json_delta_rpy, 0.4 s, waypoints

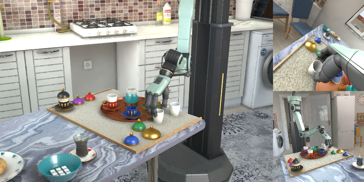R 520 344 64, 1 0 -100, 97 24 1, 46, tips 19 23 149, 31 88 151, 8 88 151, -13 48 79. Base. Camera 1379 1518 671, -50 -80 -33, -85 53 0

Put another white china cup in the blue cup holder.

{"arm": {"position": {"x": 0.1, "y": 0.3, "z": 3.8}, "grip": 0.27, "thumb": {"thumb_x": 1.2, "thumb_y": 10.4, "thumb_z": -2.2}, "index": {"index_x": -0.1, "index_y": -5.6, "index_z": -1.3}, "middle": {"middle_x": 0.0, "middle_y": -4.2, "middle_z": -2.1}, "ring": {"ring_x": 0.0, "ring_y": 0.0, "ring_z": -4.0}}, "base": {"forward": -0.4, "left": 0.0, "turn_left": 0.0}}
